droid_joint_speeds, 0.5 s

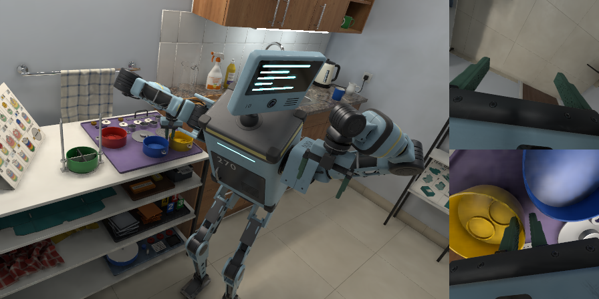R joints 150 55 87 139 -84 -62 -67, -58 -496 48, 0 0 -100, 77 -64 0, 18. L joints 31 123 40 112 -40 109 -137, 305 342 425, 0 0 -100, 0 100 0, 110. Torso joints 385. Base. Camera 1134 427 921, -78 -38 -50, -53 82 20

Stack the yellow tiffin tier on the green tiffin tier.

[-0.02, -0.05, -0.09, 0.02, -0.09, -0.07, 0.03, 1.00, 0.00, 0.00, 0.00, 0.00, 0.00, 0.00, 0.00, 0.00, 0.000, 0.000, 0.000, 0.000]
